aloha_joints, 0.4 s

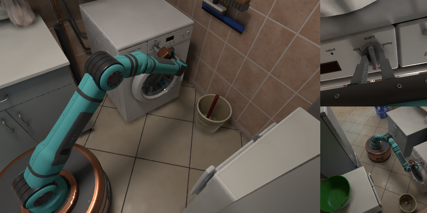R joints -74 43 81 96 81 -126, 114 986 763, -89 45 -1, -45 -89 -1, 24. Camera 595 36 1554, -24 55 -80, 88 48 6
[-1.293, 0.756, 1.414, 1.671, 1.416, -2.196, 0.22]

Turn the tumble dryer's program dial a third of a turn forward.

[-1.276, 0.722, 1.437, 1.601, 1.342, -2.248, 0.36]
